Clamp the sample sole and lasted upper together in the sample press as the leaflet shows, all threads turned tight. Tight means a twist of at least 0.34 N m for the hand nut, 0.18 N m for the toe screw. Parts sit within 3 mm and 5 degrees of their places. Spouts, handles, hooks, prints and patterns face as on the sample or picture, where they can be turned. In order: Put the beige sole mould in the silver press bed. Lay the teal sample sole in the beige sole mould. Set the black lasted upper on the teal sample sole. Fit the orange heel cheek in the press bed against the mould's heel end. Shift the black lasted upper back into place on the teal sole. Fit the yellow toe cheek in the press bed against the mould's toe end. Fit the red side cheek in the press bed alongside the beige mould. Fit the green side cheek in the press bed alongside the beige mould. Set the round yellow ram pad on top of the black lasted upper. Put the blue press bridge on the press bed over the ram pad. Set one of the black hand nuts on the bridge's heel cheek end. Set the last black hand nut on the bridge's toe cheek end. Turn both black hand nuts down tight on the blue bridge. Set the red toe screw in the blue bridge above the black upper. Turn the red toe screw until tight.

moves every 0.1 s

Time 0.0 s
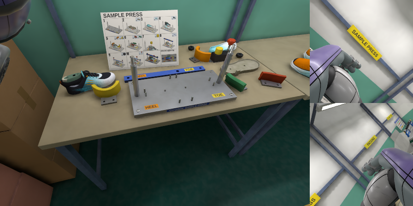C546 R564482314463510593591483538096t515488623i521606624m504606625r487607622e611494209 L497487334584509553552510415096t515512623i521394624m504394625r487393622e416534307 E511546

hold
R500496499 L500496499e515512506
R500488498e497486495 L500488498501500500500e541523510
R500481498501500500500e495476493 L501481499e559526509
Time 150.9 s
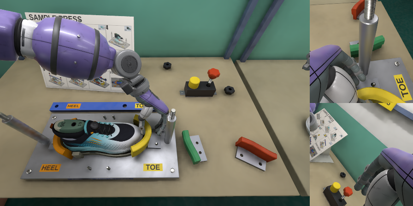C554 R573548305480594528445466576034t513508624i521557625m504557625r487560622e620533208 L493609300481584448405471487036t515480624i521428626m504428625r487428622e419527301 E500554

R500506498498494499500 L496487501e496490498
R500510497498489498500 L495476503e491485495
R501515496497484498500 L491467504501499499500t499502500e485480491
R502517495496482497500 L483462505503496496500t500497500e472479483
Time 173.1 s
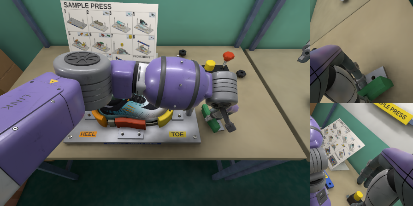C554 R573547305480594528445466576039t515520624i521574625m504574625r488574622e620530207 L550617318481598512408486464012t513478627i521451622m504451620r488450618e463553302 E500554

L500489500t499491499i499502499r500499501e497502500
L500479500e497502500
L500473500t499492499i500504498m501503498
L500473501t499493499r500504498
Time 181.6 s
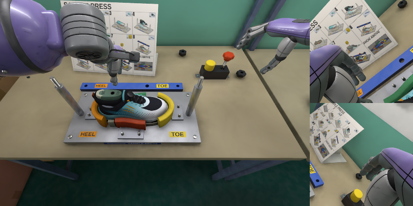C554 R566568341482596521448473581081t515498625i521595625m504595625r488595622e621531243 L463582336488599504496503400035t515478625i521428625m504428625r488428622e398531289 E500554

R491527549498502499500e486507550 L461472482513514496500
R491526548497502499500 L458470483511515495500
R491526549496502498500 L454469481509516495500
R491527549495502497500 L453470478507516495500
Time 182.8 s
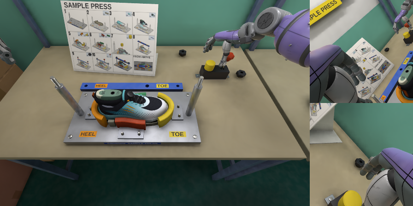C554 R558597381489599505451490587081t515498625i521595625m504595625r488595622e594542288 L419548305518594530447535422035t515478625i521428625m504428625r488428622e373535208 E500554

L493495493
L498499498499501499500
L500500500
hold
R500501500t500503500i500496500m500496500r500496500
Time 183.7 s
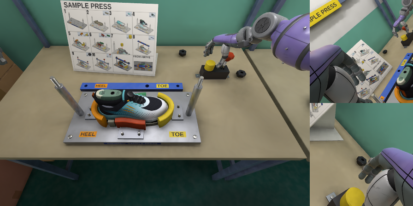C554 R558602381489599506450490586058t515509625i521582625m504583625r488583622e594544288 L418547303520594529447535423035t515478625i521428625m504428625r488428622e373535206 E500554

R500518500t500510500i500488500m500488500r500488500
R501512500t500509500i500488500m500488500r500488500
R500506500t500510500i500494500m500495500r500495500
Rt500510500i500501500m500500499r500495500
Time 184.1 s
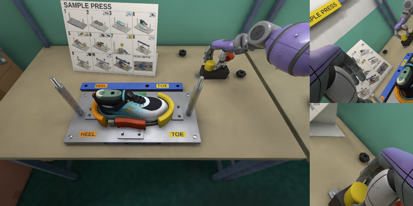C554 R558607382489599506450489586037t515519625i521571626m504571626r488569622e592547288 L418547303520594529447535423035t515478625i521428625m504428625r488428622e373535206 E500554

Rt501503499i500496499m500498499r500495500
Rt501508498i499491498m500495499
Rt501514496i499487497m500492498
hold
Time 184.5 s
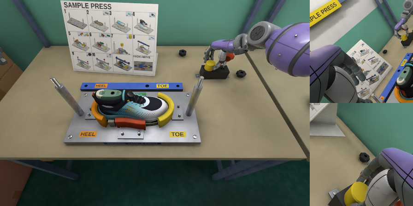C554 R558607382489599506450489586034t515520624i521570625m504570625r488564622e592547288 L418547303520594529447535423035t515478625i521428625m504428625r488428622e373535206 E500554

Rt502517496i500488497m500493498r500498500
Rm500493499
hold
Rt501516497
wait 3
R501501499
R501497499
R501491499
R500483499
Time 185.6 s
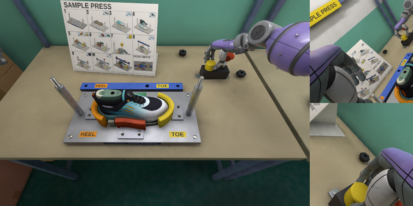C554 R558606381489599505450490586034t515520624i521570625m504569626r488562622e593547288 L418547303520594528447535423035t515478625i521428625m504428625r488428622e373535206 E500554

R500477500
R500478499
R500484500
hold
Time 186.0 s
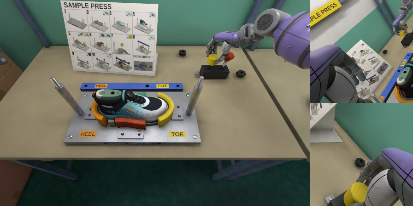C554 R558598381489599506450489586034t515520624i521569625m504569626r488562622e595543288 L418547303520594529447535423035t515478625i521428625m504428625r488428622e373535206 E500554

R500498500
hold
hold
R494498497500501500500e503494499
R487496492500502500500
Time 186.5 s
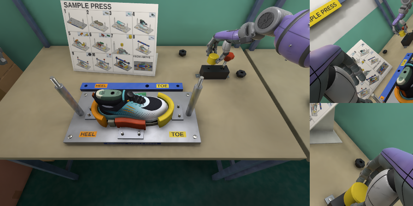C554 R558597381489599506451490586034t515520624i521569625m504569626r488562622e595542287 L418547303520594528447535423035t515478625i521428625m504428625r488428622e373535206 E500554

R474492485500504500500
R464489479500506500500
R456487475500507500500
R454486473499507500500
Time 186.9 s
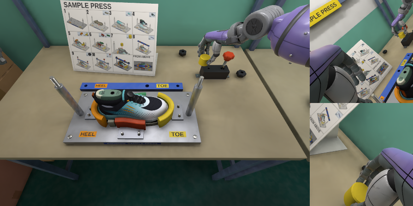C554 R544593373490599507457490590034t515520624i521569625m504569626r488562622e598537285 L418547303520594529447535423035t515478625i521428625m504428625r488428622e373535206 E500554

R453486473499507500500
R451486472499507500500e493491507
R453487473499508500500
R452486472500508500500
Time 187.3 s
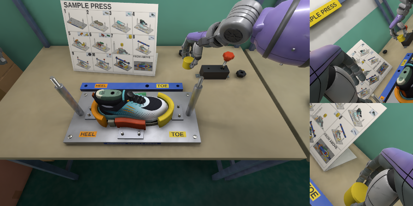C554 R525588362491599507466491594034t515520624i521569625m504569626r488562622e596534288 L418547303520594529447535423035t515478625i521428625m504428625r488428622e373535206 E500554

R452486472500508499500
R453486473499507499500e475494519
R453486473499507500500e469492521
R453486473499507500500e466492521
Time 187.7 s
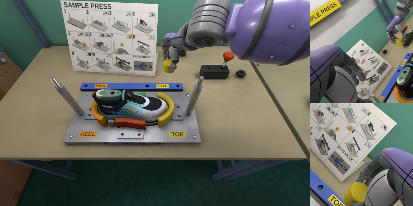C554 R506582350493599507477491597034t515520624i521569625m504569626r488562622e586532295 L418547303520594528447535423035t515478625i521428625m504428625r488428622e373535206 E500554

R453486473499507500500e461493521
R452486472499507499500e457492520
R452486472500508499500e451491519
R453486473500508500500e450490515
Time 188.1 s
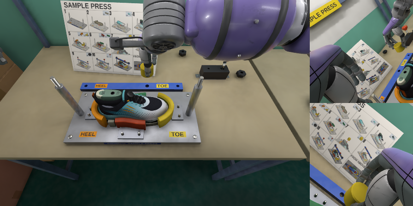C554 R487576339494600508487492599034t515520624i521569625m504569626r488562622e569529303 L418547303520594529447535423035t515478625i521428625m504428625r488428622e373535206 E500554

R452487472499507500500e446490512
R453486474499507500500
R456495474499506499500
R462500478500506499500
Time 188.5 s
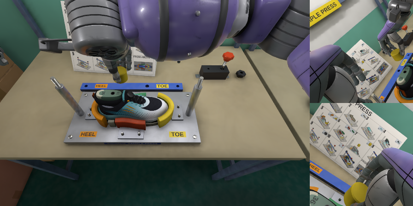C554 R468572329496600507497493600034t515520624i521569625m504569626r488562622e547526307 L418548304520594528447535423035t515478625i521428625m504428625r488428622e373535206 E500554

R476509486
R491513494
R500511500
hold
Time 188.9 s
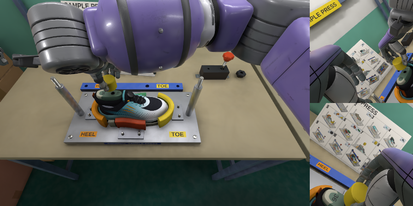C554 R462576325496600508500492600034t515520624i521569625m504569626r488562622e539529307 L418548304520594528447535423035t515478625i521428625m504428625r488428622e373535206 E500554

hold
hold
R500503499499500501500
R501507499
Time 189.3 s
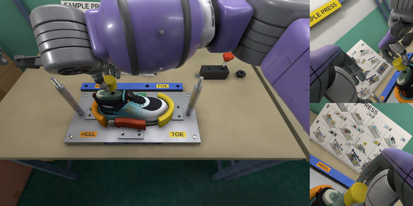C554 R462577325496600507500493600034t515520624i521569625m504569626r488562622e539529307 L418548304520594529447535423035t515478625i521428625m504428625r488428622e373535206 E500554

R501510500499500501500
R500511500e500503500
R500509500
R500507500
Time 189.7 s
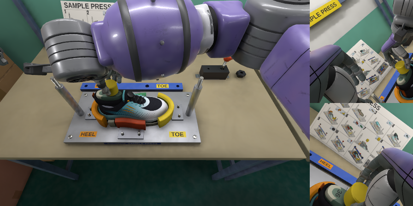C554 R462581325495600506500494600034t515520624i521569625m504569626r488562622e540531307 L418548304520594528447535423035t515478625i521428625m504428625r488428622e373535206 E500554

R500506500
R500506500
hold
hold
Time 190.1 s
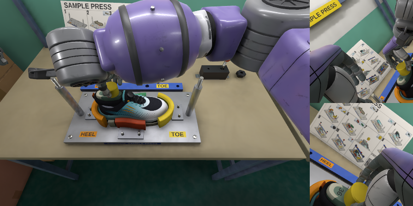C554 R462583325495600506500494600034t515520624i521569625m504569626r488562622e540532307 L418548304520594529447535423035t515478625i521428625m504428625r488428622e373535206 E500554

hold
Rt501509499i499495499m500496499
Rt499500500i500499500m500499500
Rt500499500i500501500m500501500r500501500
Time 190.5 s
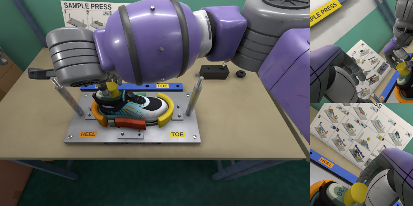C554 R462583325495600506500494600037t514518625i521570625m504569626r488562622e540532307 L418548304520594529447535423035t515478625i521428625m504428625r488428622e373535206 E500554

Rt500499500i500502500m500502500r500502500
Rt500499500i500502500m500503500r500503500
Rt500498500i500503500m500503500r500504500
Rt500493500i500508500m500510500r500512500
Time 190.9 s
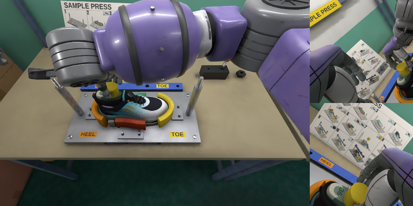C554 R462583325495600506500494600042t514516625i521573625m504573626r488567622e540532307 L418548304520594529447535423035t515478625i521428625m504428625r488428622e373535206 E500554

Rt501494500i500509500r500515500
Rt501497500r500513500
hold
Rt500501500
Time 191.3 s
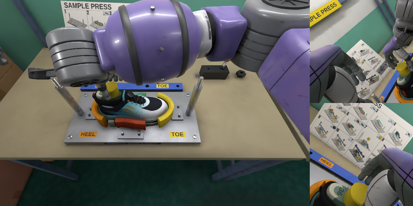C554 R462583325495600506500494600054t515512625i521581625m504581626r488582622e540532307 L418548304520594529447535423035t515478625i521428625m504428625r488428622e373535206 E500554

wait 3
R500497500
R500492500
R500482500
R500472500
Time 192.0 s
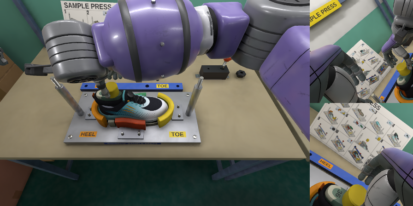C554 R462580325495600506500494600054t515512625i521581625m504581626r488582622e540531307 L418548304520594529447535423035t515478625i521428625m504428625r488428622e373535206 E500554

R502478509
R505499524500501501500e508497501
R508521537
R509532541501500501500
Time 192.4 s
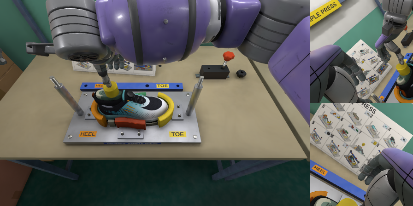C554 R464577333494600506501494600054t515512625i521581625m504581626r488582622e542529307 L418547303520594528447534423035t515478625i521428625m504428625r488428622e373535206 E500554

R508536540
R511550541500500499500t500511500
R499502502500500500500t499516501i500507500m500507500r500506500e500500500
R497497492t497529503
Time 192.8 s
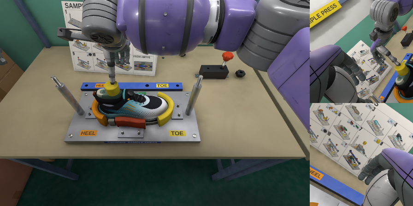C554 R465579342492600496500504600077t519491623i521583625m504583626r487583622e544531308 L418547303519594529447535423035t515478625i521428625m504428625r488428622e373535207 E500554

R496498496509500500500t495527500r500505500
Rt499503500 L500498498
hold
Rt500492500
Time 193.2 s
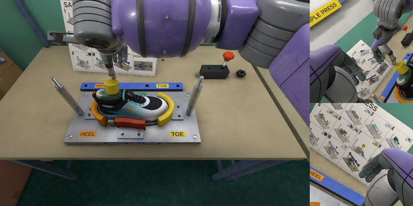C554 R464578341492600503500497600059t515513624i521588625m504588626r487588622e544531307 L418547303520594529447535423035t515478625i521428625m504428625r488428622e373535206 E500554

Rt500492500
Rt499491500
Rt499491500
Rt499491500
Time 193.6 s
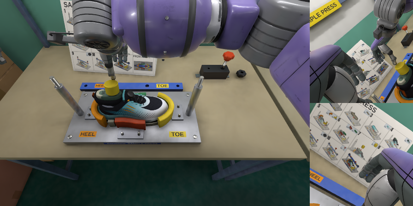C554 R464578341492600504500496600064t515509624i521588625m504588626r487588622e544530307 L418547303520594529447535423035t515478625i521428625m504428625r488428622e373535206 E500554

hold
Rt499494500
hold
R500504499
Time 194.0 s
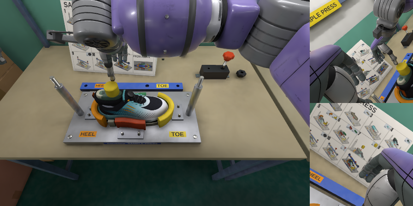C554 R464578341492600504500496600069t516503624i521588625m504588626r487588622e544530307 L418547303520594529447535423035t515478625i521428625m504428625r488428622e373535206 E500554

R500502501t498498499
R500500502t498499499
R499497504t498500500
R499495505t498502500
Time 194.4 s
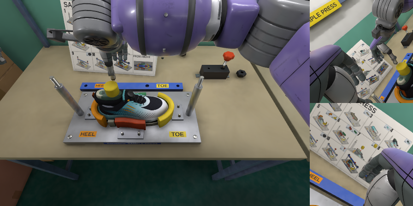C554 R464577342492600504500496600071t514502624i521588625m504588626r487588622e544530307 L418547303520594529447535423035t515478625i521428625m504428625r488428622e373535206 E500554

R500493505t500503500
R500494504t501503500
hold
hold
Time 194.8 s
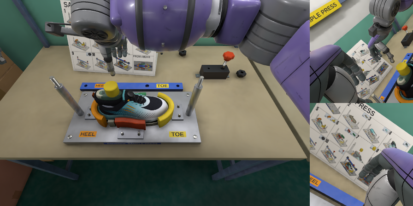C554 R464575343492600504500496600068t515505624i521588625m504588626r487588622e544529307 L418547303520594529447535423035t515478625i521428625m504428625r488428622e373535206 E500554

hold
R500498495t500505500i500496500m500497499r500497500
R500496488t500506500i500495500m500495499r500495500
R499495480501500500500t500502500i500499500m500499500
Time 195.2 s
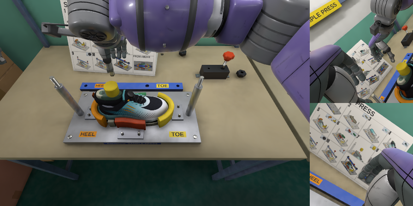C554 R464574340492600504500496600059t515510624i521584625m504584625r487584622e544529307 L418547303520594529447535423035t515478625i521428625m504428625r488428622e373535206 E500554

R498497473502501500500t501510500i500495500m500497500
R497499469503501499500t500502500i500498500e495496500
R496502469503501499500t500507500i500495500e493496500
R497507474503500499500t500497500i500501500
